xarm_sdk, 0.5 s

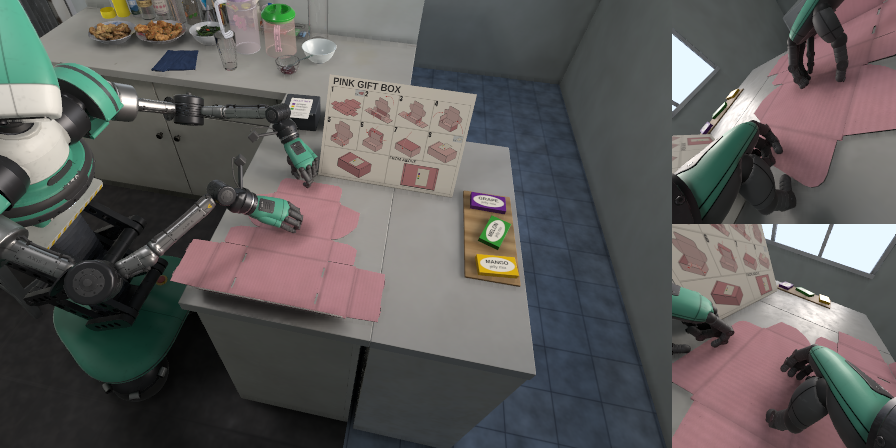R 649 123 821, 5 38 -93, 99 8 8, 59, tips 15 10 125, 21 84 125, 4 84 125, -13 86 121, -26 84 111. L 657 288 799, 10 -7 -99, -76 63 -12, 18, tips 13 -23 107, 17 -69 107, 6 -43 74, -10 -40 66, -22 -39 60. Base. Camera 932 -573 1672, -12 63 -76, 98 21 2
right.set_servo_cartesian([649.4, 122.6, 821.0, 174.9, -21.7, 96.3])
right.set_gripper_position(520)
right.move_thumb(15.2, 10.4, 124.5)
right.move_index(21.0, 84.3, 125.4)
right.move_middle(4.1, 84.0, 125.2)
right.move_ring(-12.8, 86.1, 121.4)
right.move_little(-26.4, 84.0, 110.6)
left.set_servo_cartesian([657.4, 287.7, 798.8, -173.2, 0.7, -129.7])
left.set_gripper_position(161)
left.move_thumb(13.2, -23.1, 106.8)
left.move_index(17.0, -69.0, 107.4)
left.move_middle(6.1, -43.5, 74.2)
left.move_ring(-9.6, -39.7, 66.0)
left.move_little(-21.5, -38.6, 59.6)
base.move(0.0, 0.0, 0.0)

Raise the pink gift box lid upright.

right.set_servo_cartesian([649.2, 123.6, 809.1, 175.3, -21.8, 96.0])
right.set_gripper_position(545)
right.move_thumb(13.9, 8.2, 124.9)
right.move_middle(4.0, 83.9, 125.2)
right.move_ring(-12.7, 81.7, 121.6)
right.move_little(-27.1, 87.4, 109.5)
left.set_servo_cartesian([659.0, 280.4, 801.8, -172.2, 0.3, -129.8])
left.set_gripper_position(38)
left.move_thumb(22.3, -26.6, 105.8)
left.move_index(17.0, -68.3, 107.3)
left.move_middle(6.0, -43.5, 74.3)
left.move_ring(-9.7, -39.7, 66.1)
left.move_little(-21.4, -38.6, 59.6)
base.move(0.1, -0.2, -0.1)
